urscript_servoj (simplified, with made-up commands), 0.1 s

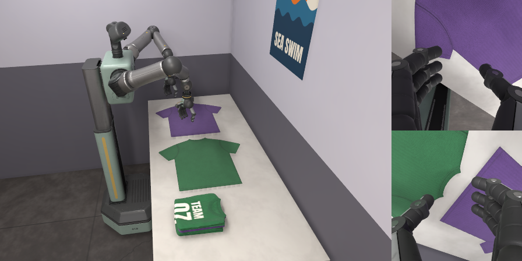R joints 119 27 -127 118 -59 12 48, 459 -137 994, 0 0 -100, -62 78 0, 55, tips 0 -43 145, 23 29 147, 0 29 147, -23 29 147. L joints 122 52 -129 136 -67 5 -63, 380 248 993, 0 0 -100, 63 -78 0, 54, tips 0 43 145, 23 -29 147, 0 -29 147, -23 -29 147. Torso joints 786. Base. Camera 278 -1762 1939, 12 83 -54, 99 -15 -1
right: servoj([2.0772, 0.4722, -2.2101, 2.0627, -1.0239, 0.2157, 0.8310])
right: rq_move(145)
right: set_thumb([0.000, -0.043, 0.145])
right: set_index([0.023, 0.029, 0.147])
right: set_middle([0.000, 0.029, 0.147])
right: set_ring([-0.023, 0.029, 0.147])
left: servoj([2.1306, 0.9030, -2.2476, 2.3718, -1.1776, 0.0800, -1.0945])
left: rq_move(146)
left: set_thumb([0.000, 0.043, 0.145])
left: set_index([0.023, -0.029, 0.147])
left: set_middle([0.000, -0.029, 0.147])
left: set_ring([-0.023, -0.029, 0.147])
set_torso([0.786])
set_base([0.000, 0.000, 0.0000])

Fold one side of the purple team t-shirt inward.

right: servoj([2.0573, 0.4400, -2.2119, 2.0825, -0.9980, 0.1856, 0.7493])
right: rq_move(169)
right: set_thumb([0.000, -0.033, 0.145])
right: set_index([0.023, 0.026, 0.147])
right: set_middle([0.000, 0.026, 0.147])
right: set_ring([-0.023, 0.026, 0.147])
left: servoj([2.0735, 0.9487, -2.2241, 2.3939, -1.2025, 0.0274, -0.9747])
left: rq_move(170)
left: set_thumb([0.000, 0.032, 0.145])
left: set_index([0.023, -0.026, 0.147])
left: set_middle([0.000, -0.026, 0.147])
left: set_ring([-0.023, -0.026, 0.147])
